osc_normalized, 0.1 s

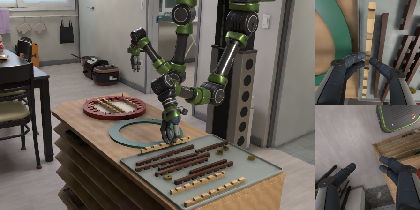R 219 -520 968, 0 0 -100, 27 96 0, 54, tips 0 -36 145, 12 35 147, -12 35 147. L 606 364 888, 0 0 -100, 4 100 0, 7, tips 0 12 144, 12 -12 146, -12 -12 146. Base. Camera 1504 1486 1527, -56 -76 -32, -81 58 3

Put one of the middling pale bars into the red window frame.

[0.000, 0.000, 0.000, 0.000, 0.000, 0.000, 0.15, 0.000, 0.000, 0.000, 0.000, 0.000, 0.000, 0.000, 0.000, 0.000, 0.003, -0.148, 0.047, -0.003, 0.001, -0.109, 1.00, 0.000, 0.000, 0.000, 0.000, 0.000, 0.000, 0.000, 0.000, 0.000, 0.000, 0.000, 0.000]
